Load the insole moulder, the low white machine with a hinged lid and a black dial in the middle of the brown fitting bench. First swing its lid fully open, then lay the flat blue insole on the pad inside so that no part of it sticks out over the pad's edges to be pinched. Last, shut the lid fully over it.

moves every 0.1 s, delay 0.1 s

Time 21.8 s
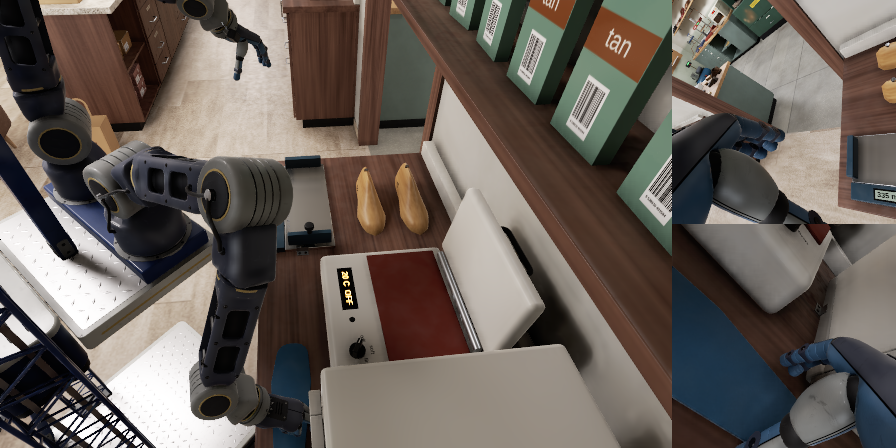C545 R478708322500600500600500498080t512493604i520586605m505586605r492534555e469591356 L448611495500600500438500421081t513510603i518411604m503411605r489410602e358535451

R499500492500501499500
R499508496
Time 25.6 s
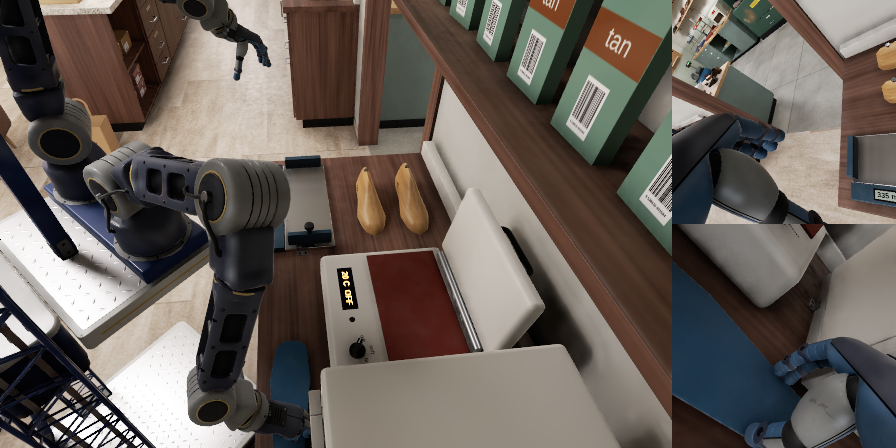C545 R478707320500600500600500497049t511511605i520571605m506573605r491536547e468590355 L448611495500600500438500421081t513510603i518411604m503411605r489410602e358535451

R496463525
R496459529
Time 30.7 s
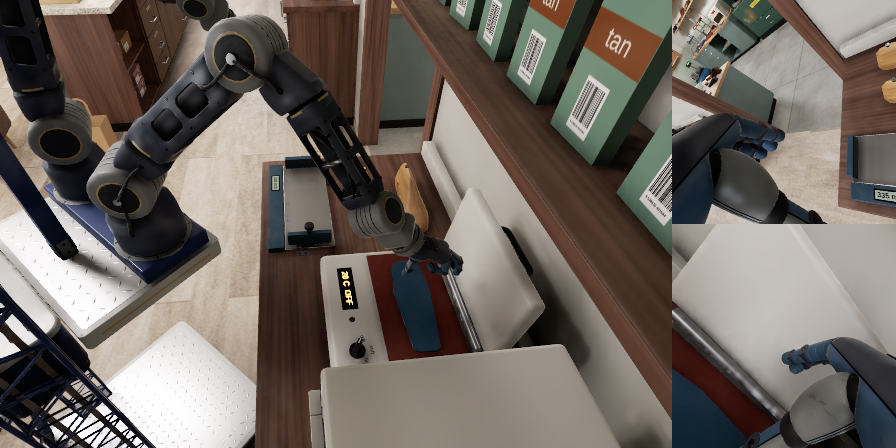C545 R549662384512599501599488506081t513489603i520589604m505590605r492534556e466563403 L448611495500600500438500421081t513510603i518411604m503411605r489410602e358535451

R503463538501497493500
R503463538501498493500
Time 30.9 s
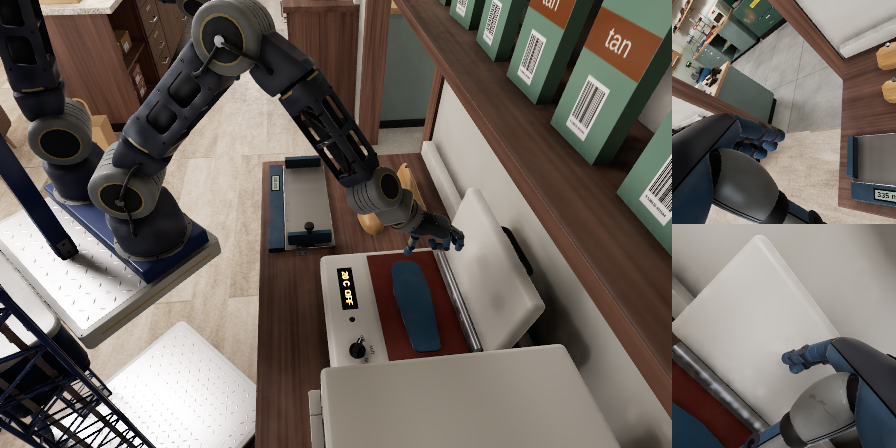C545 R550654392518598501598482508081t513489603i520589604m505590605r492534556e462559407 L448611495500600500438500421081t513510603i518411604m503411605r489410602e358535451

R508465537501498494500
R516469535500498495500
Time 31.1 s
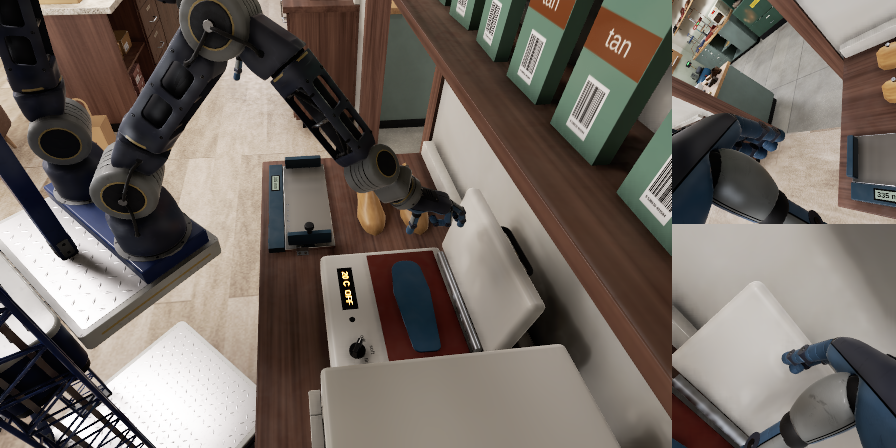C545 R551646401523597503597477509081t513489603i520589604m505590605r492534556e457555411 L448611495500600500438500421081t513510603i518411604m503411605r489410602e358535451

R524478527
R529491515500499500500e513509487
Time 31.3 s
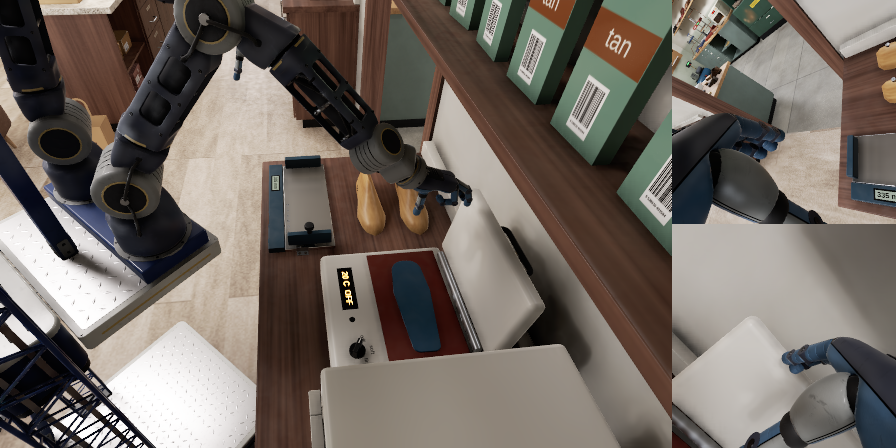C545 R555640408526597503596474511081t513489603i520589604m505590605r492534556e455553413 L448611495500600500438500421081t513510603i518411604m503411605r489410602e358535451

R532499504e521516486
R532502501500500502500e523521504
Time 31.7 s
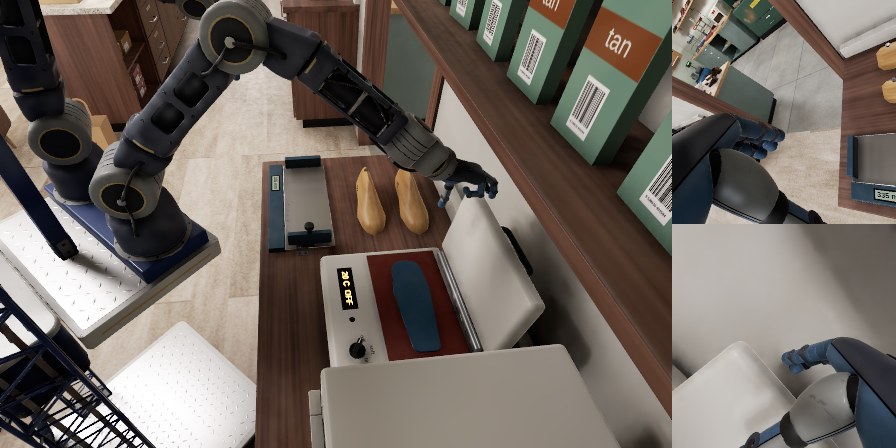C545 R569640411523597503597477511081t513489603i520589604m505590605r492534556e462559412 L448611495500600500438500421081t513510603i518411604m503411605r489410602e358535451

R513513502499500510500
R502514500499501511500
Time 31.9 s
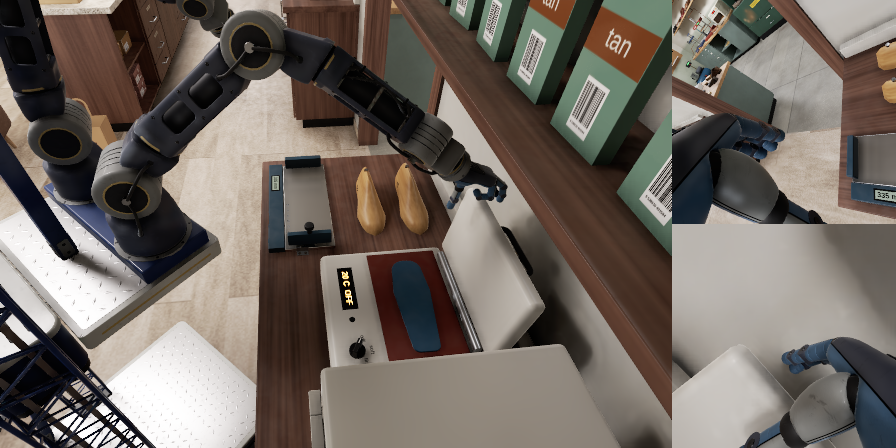C545 R573643412516599502598484512081t513489603i520589604m505590605r492534556e467566418 L448611495500600500438500421081t513510603i518411604m503411605r489410602e358535451

R497512499499501509500
R497508499499500506500
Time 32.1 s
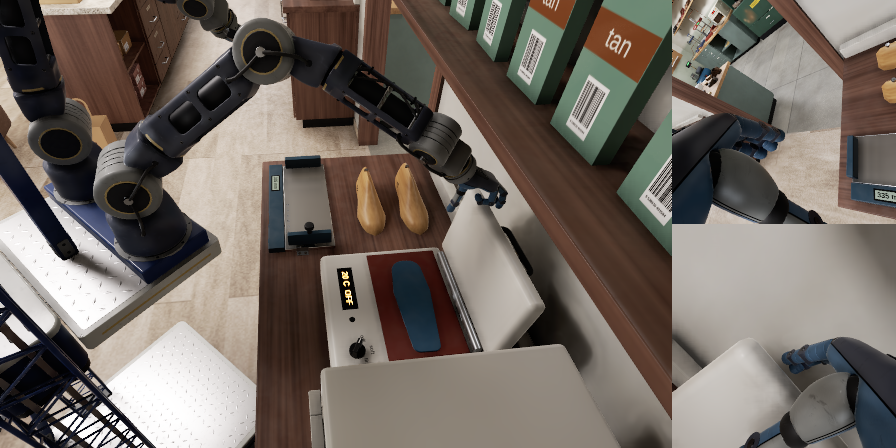C545 R573646412508600501599492511081t513489603i520589604m505590605r492534556e470571422 L448611495500600500438500421081t513510603i518411604m503411605r489410602e358535450

R497504499500500503500
hold
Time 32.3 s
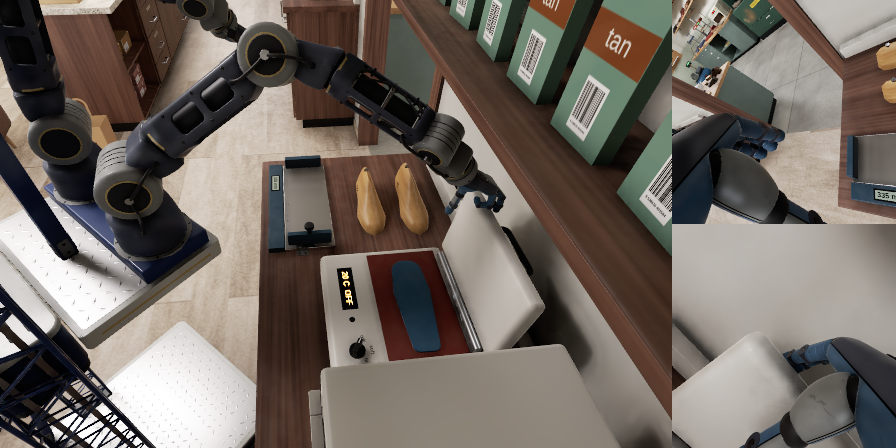C545 R573648411504600500599496511081t513489603i520589604m505590605r492534556e472573424 L448611495500600500438500421081t513510603i518411604m503411605r489410602e358535450

hold
hold
R492498499
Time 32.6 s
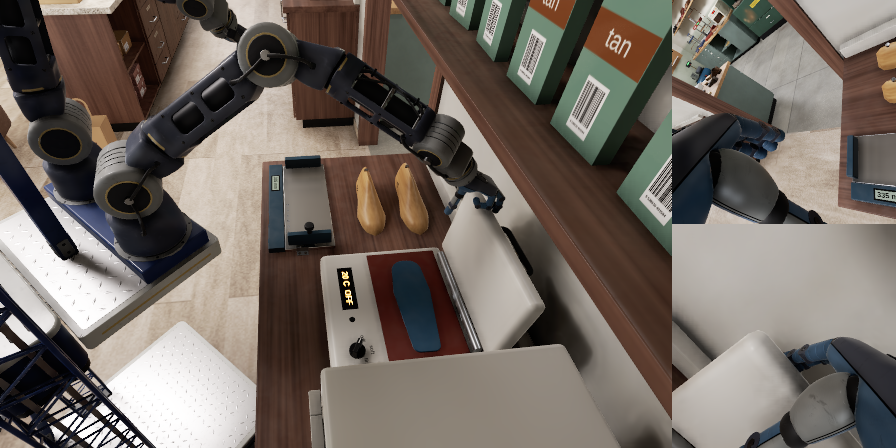C545 R573648412504600500599496511081t513489603i520590604m505590605r492534556e472573424 L448611495500600500438500421081t513510603i518411604m503411605r489410602e358535450

R484496498
R475494497
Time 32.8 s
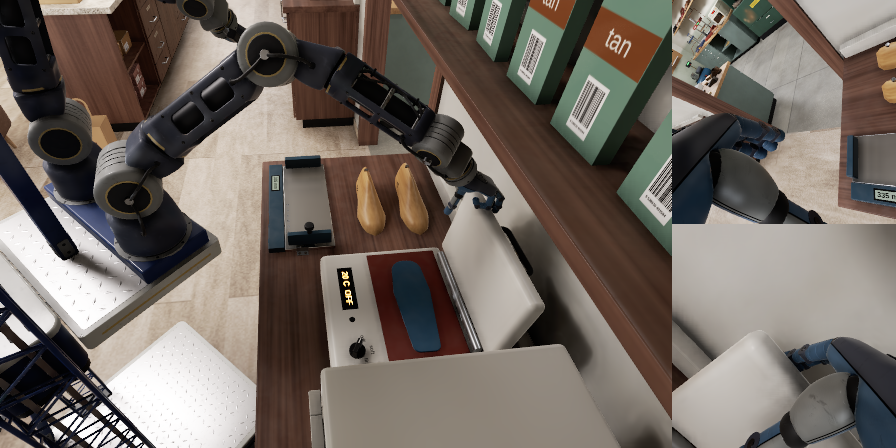C545 R572648411504600501599496511081t513489603i520591604m505590605r492534556e471572424 L448611495500600500438500421081t513510603i518411604m503411605r489410602e358535451

R467493496i501497501
R460495495
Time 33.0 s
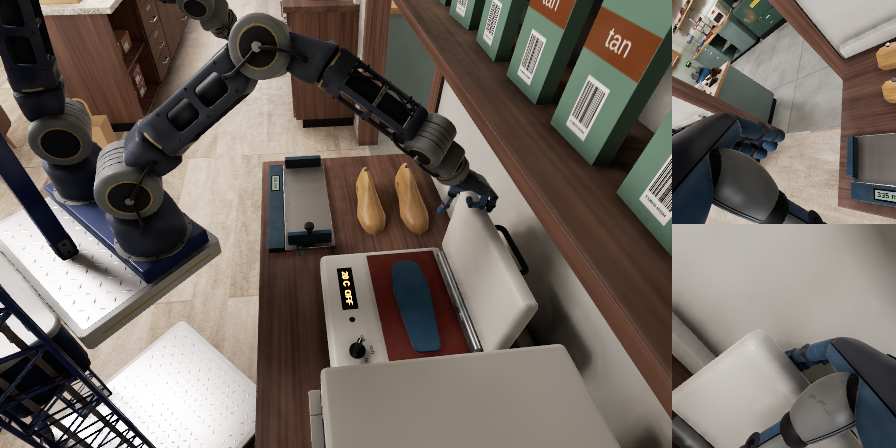C545 R567647411504600501599496511081t513489603i520591603m505590605r492534556e468568423 L448611495500600500438500421081t513510603i518411604m503411605r489410602e358535451

R455498495i501496501
R452503495
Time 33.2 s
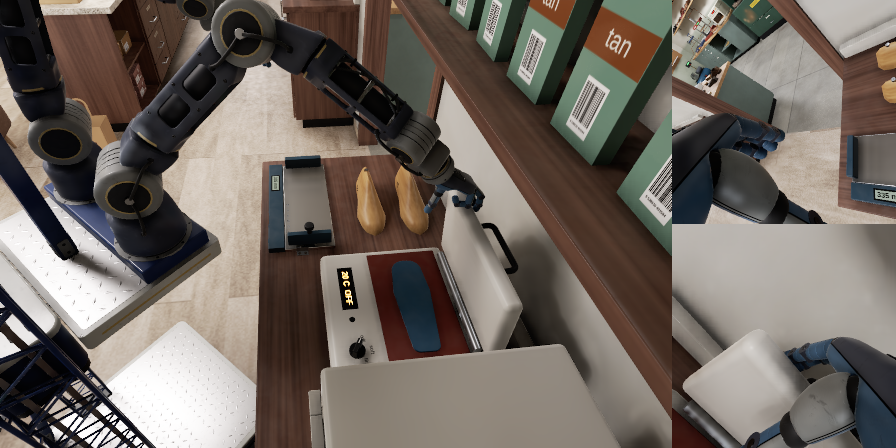C545 R559646410504600501599496511081t513489603i520590604m505590605r492534556e462561421 L448611495500600500438500421081t513510603i518411604m503411605r489410602e358535450

R451508494i500497501
R457512495e480482477
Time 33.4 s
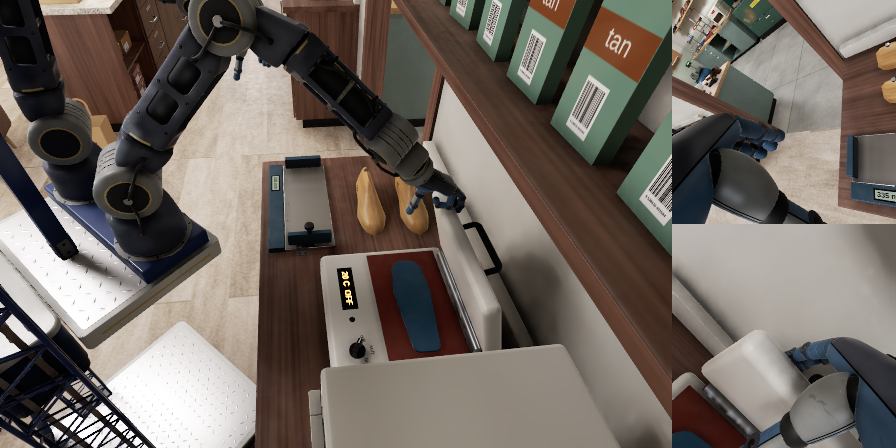C545 R549647409504600501599496511081t513489603i520589604m505590605r492534556e456555417 L448611495500600500438500421081t513510603i518411604m503411605r489410602e358535450

R464513495m500499500e486488480
R466515496e490493493
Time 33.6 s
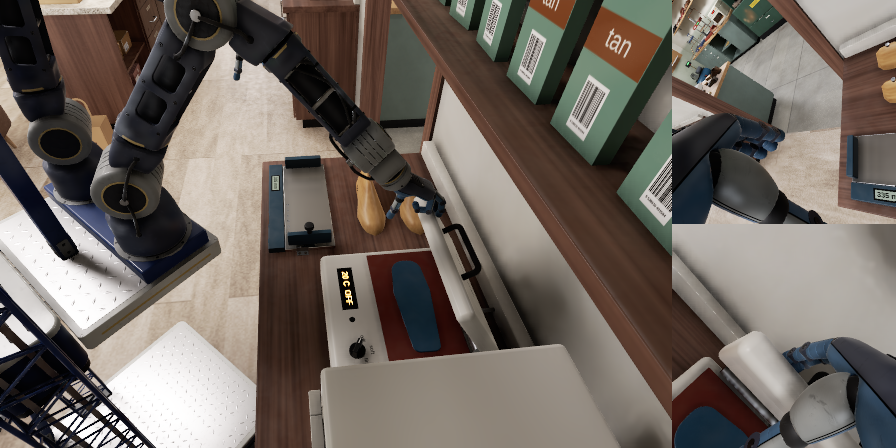C545 R539649408504600501599496511081t513489603i520589604m505591605r492534556e451551412 L448611495500600500438500421081t513510603i518411604m503411605r489410602e358535451

R465520496e495498511
R465524497e500502522
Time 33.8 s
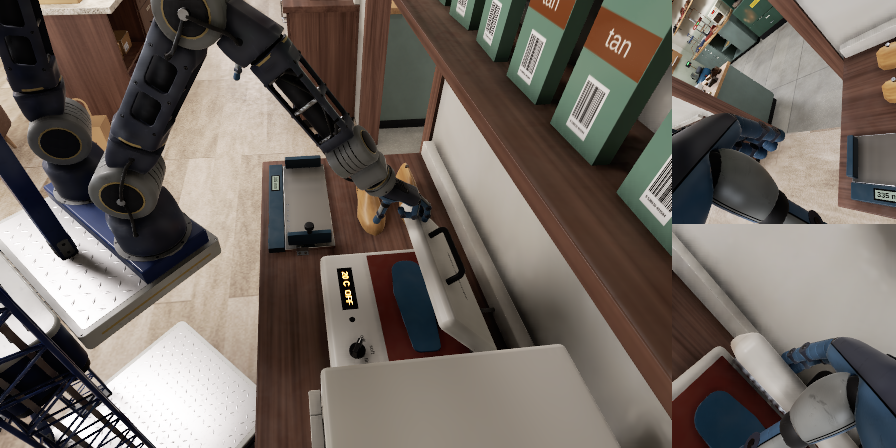C545 R532652407504600501599496511081t513489603i520589604m505590605r492534556e449549409 L448611495500600500438500421081t513510603i518411604m503411605r489410602e358535451

R467527496e506507523
R470531496
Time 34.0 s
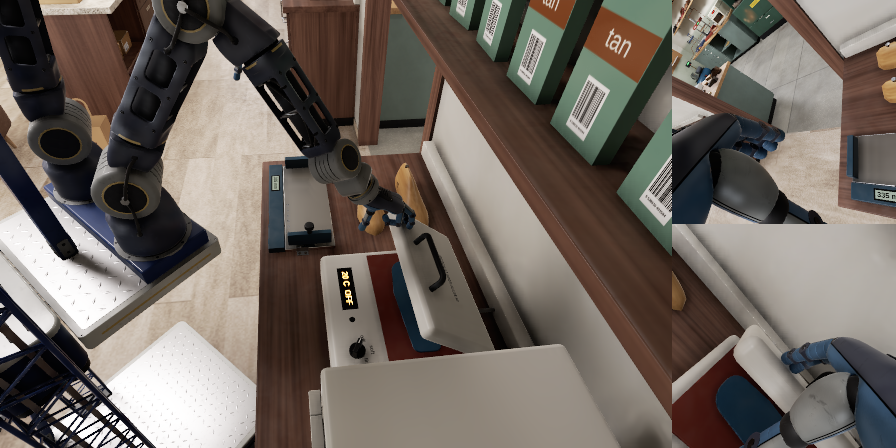C545 R525658407504600501599496511081t513489603i520588604m505590605r492534556e448549414 L448611495500600500438500421081t513510603i518411604m503411605r489410602e358535451

R475532496
R481528497i499498500
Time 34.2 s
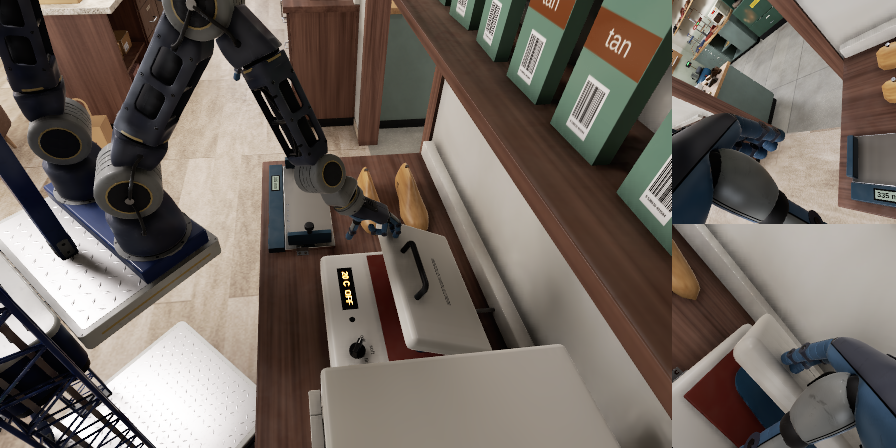C545 R518664406504600501599496511081t513489603i520588605m505590605r492534556e451551419 L448611495500600500438500421081t513510603i518411604m503411605r489410602e358535451

R486523497i499500500
R489520498i500501500
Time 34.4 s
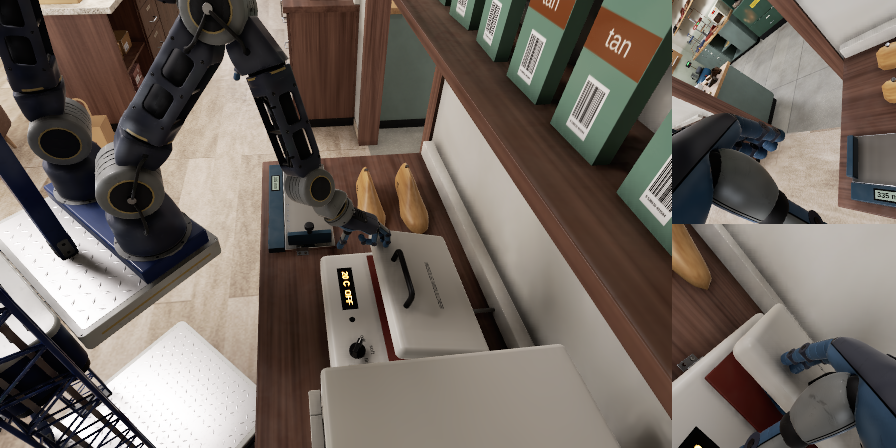C545 R514671405504600500599496511081t513489603i520587605m505590605r492534556e455555423 L448611495500600500438500421081t513510603i518411604m503411605r489410602e358535451

R492516499i500502500
R495512499
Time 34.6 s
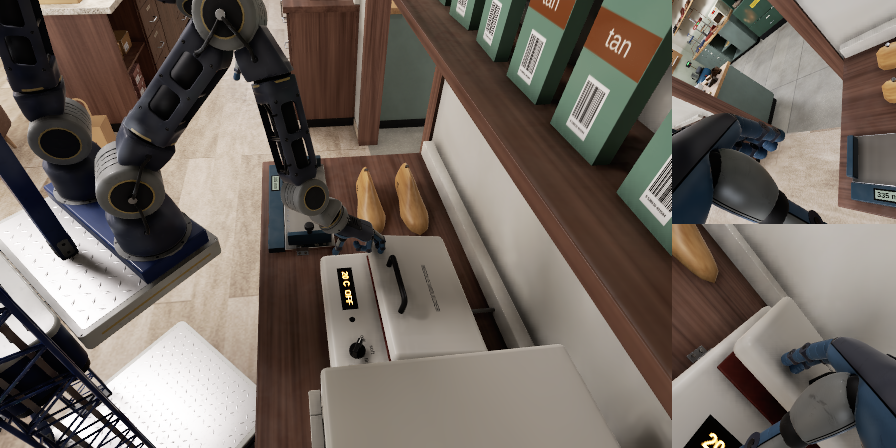C545 R512675405504600500599496511081t513490603i520588605m505590605r492534556e458558425 L448611495500600500438500421081t513510603i518411604m503411605r489410602e358535451

R497509499i500501500
R497508499e506507500
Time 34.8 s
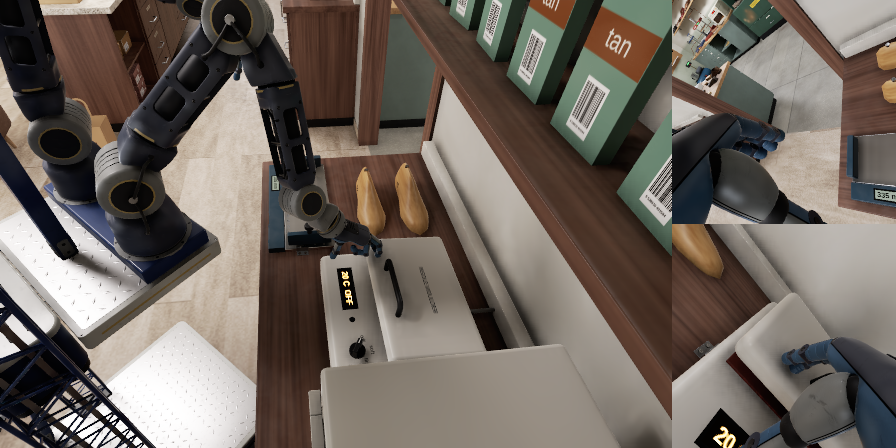C545 R511678405504600500599496511081t513490603i520589604m505590605r492534556e460561427 L448611495500600500438500421081t513510603i518411604m503411605r489410602e358535451

R497506500e504504499
Re502502500
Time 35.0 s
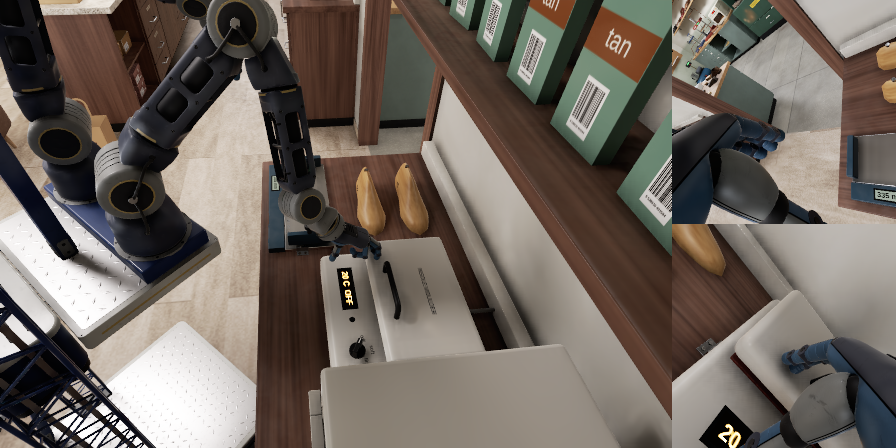C545 R511680404504600501599496511081t513490603i520589604m506590605r492534556e461562427 L448611495500600500438500421081t513510603i518411604m503411605r489410602e358535451

hold
hold
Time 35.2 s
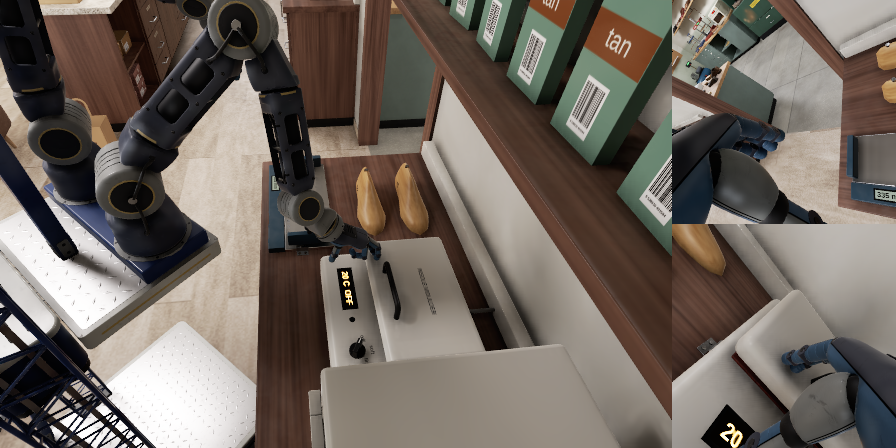C545 R511680404505600500599495511081t513490603i520589604m506591605r492534556e461562427 L448611495500600500438500421081t513510603i518411604m503411605r489410602e358535451

R498496499
R497488499m499498501
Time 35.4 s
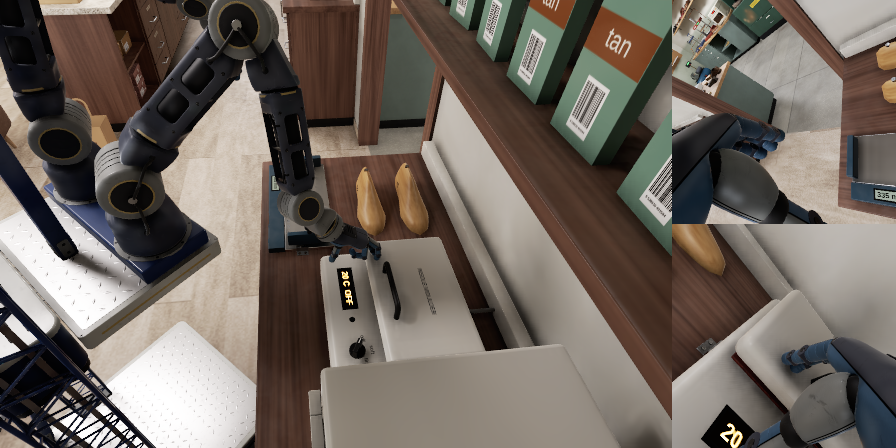C545 R511680404505600500599495511081t513490603i520589604m505590605r492534556e461562427 L448611495500600500438500421081t513510603i518411604m503411605r489410602e358535451

R494477499m500499501
R489468499
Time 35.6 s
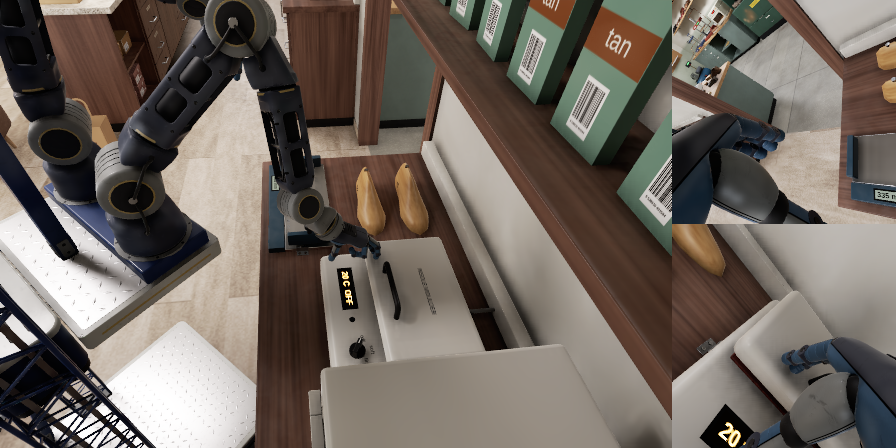C545 R510678404504600500599496511081t513490603i520589604m505589605r492534556e460560426 L448611495500600500438500421081t513510603i518411604m503411605r489410602e358535451

R483463498m500501500
R478461497
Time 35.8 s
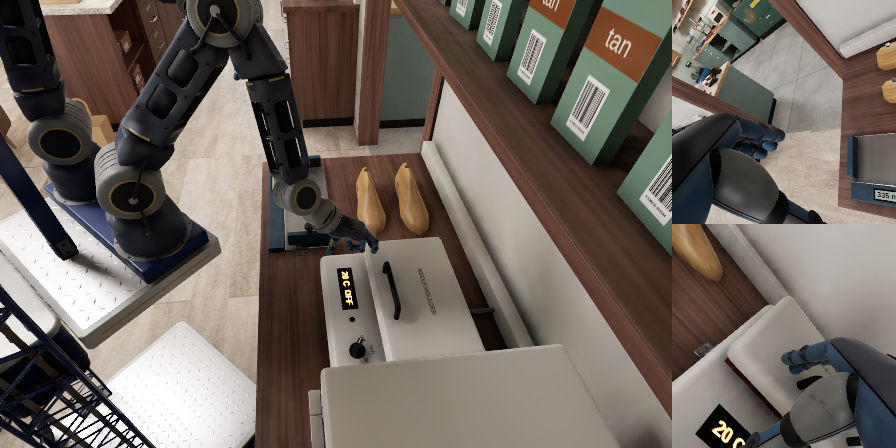C545 R508672404504600500599496511081t513490603i520589605m505589606r492534556e453555424 L448611495500600500438500421081t513510603i518411604m503411605r489410602e358535451

R475464497e452469477
R475469497
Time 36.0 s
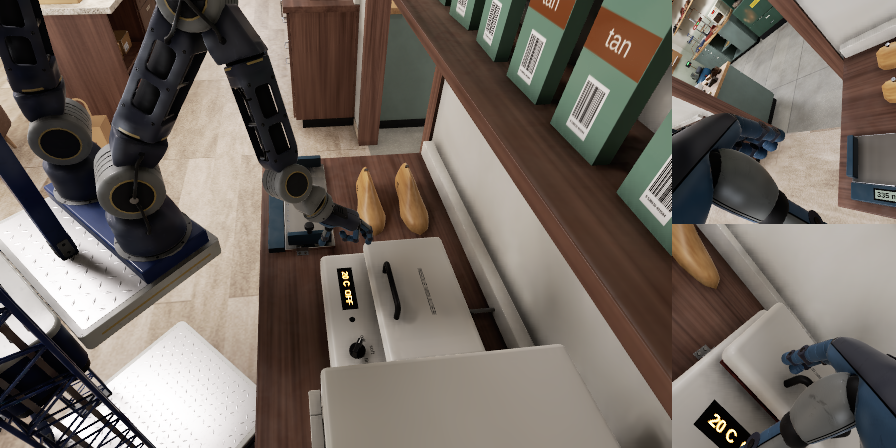C545 R504664404504600501599496511081t513490603i520589605m505590606r492534556e444547420 L448611495500600500438500421081t513510603i518411604m503411605r489410602e358535451

R481478497
R488487498
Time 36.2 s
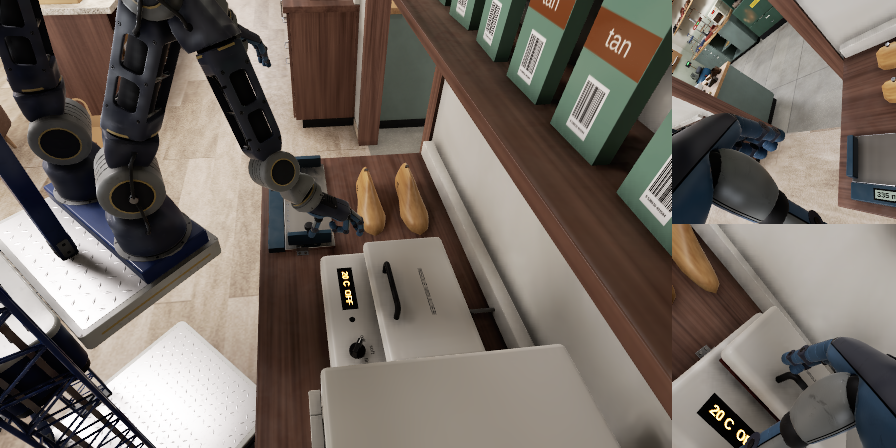C545 R498657403504600500599496511081t513490603i520589605m505590606r492534556e434542415 L448611495500600500438500421081t513510603i518411604m503411605r489410602e358535451

R494494499
hold
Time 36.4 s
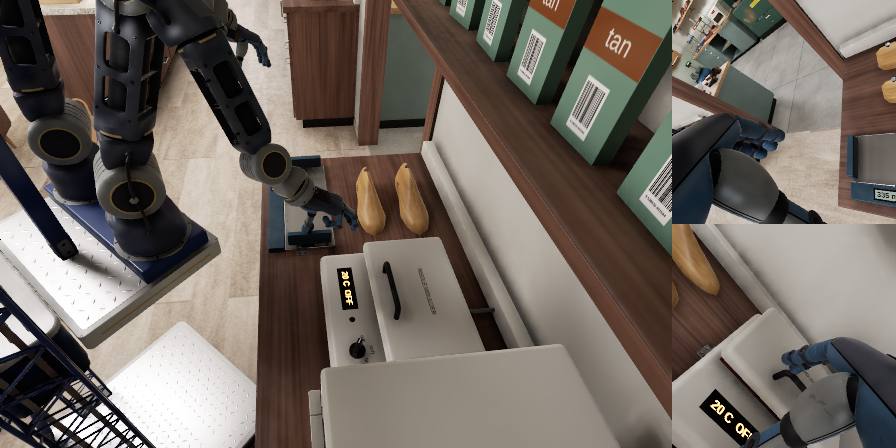C545 R496654403504600500599496511081t513490603i520589605m505590606r492534556e429540413 L448611495500600500438500421081t513510603i518411604m503411605r489410602e358535451

hold
hold
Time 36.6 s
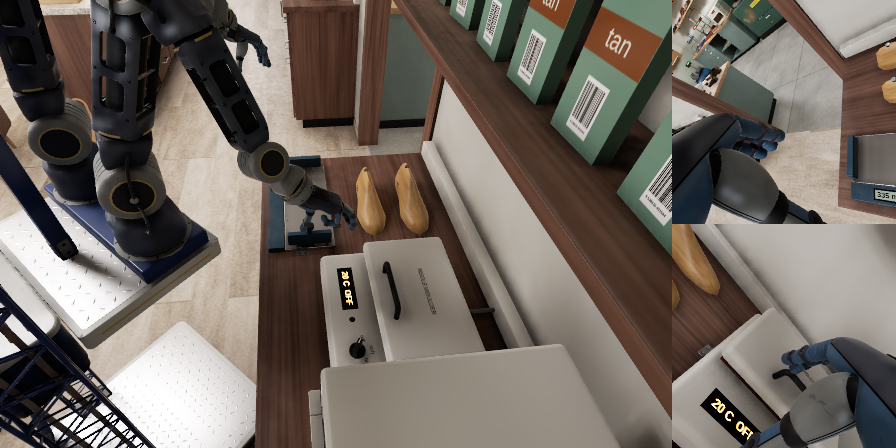C545 R495653403504600500599496511081t513490603i520589605m505590606r492534556e428539412 L448611495500600500438500421081t513510603i518411604m503411605r489410602e358535451

hold
hold
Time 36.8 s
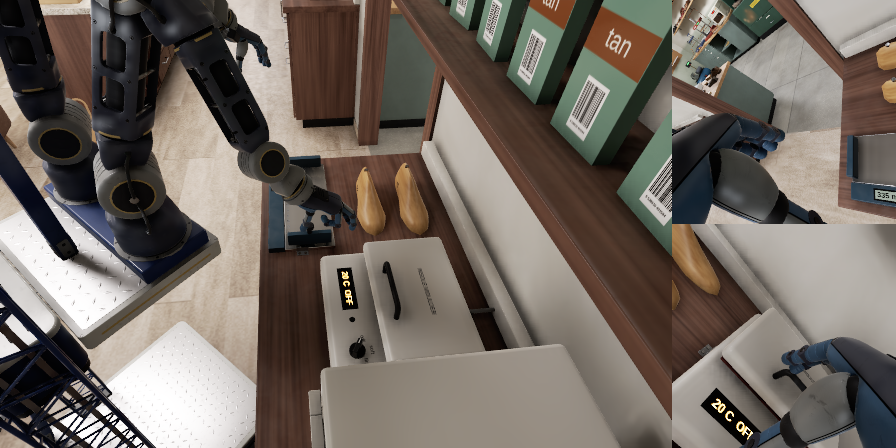C545 R495654403504600500599496511081t513490603i520589605m505590606r492534556e428539412 L448611495500600500438500421081t513510603i518411604m503411605r489410602e358535451

hold
hold
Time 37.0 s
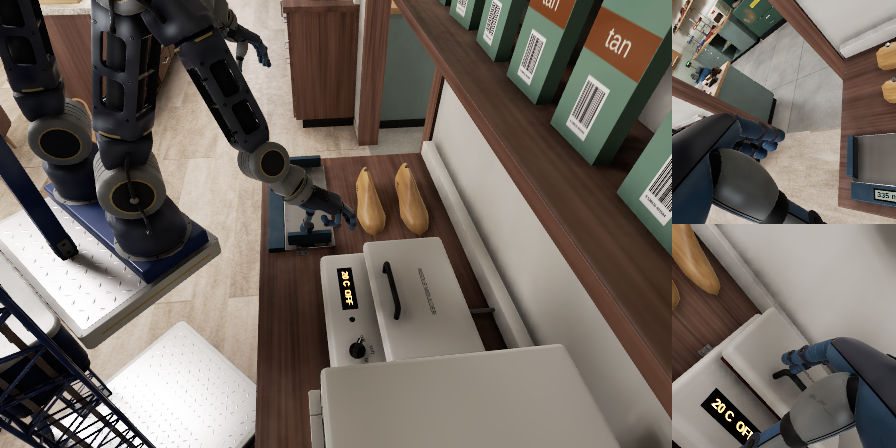C545 R495654403504600500599496511081t513490603i520589605m505590606r492534556e428539412 L448611495500600500438500421081t513510603i518411604m503411605r489410602e358535451

hold
hold
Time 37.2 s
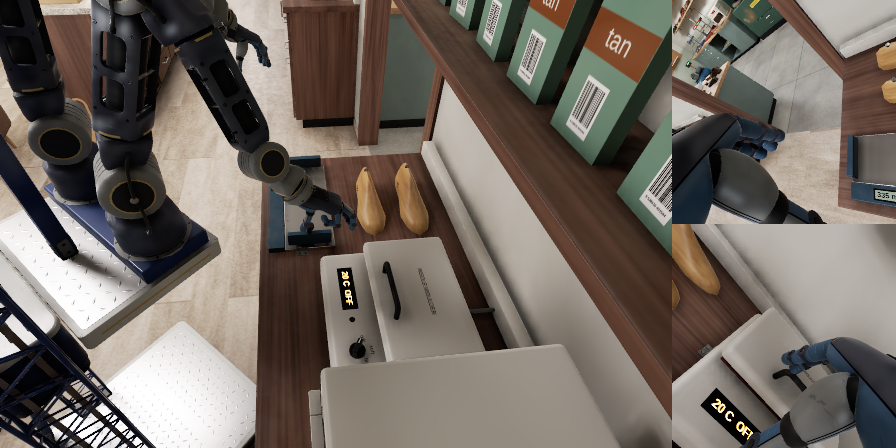C545 R496654403504600500599496511081t513490603i520589605m505590606r492534556e428539412 L448611495500600500438500421081t513510603i518411604m503411605r489410602e358535451

done
